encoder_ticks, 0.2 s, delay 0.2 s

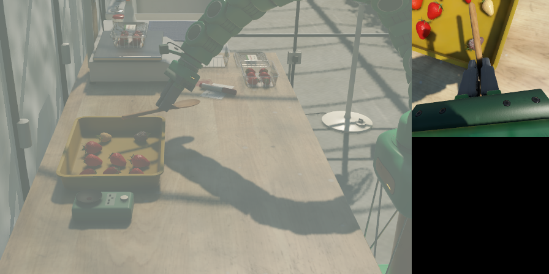R joints 31 10 -21 23 86 16 94, 794 -46 93, 54 27 -80, 45 -89 1, 10. Camera 756 1490 745, -5 -90 -44, -100 5 1
2405,2160,1808,2305,3032,2228,3119,10

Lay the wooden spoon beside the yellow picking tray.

2461,2182,1782,2266,2914,2187,3430,0
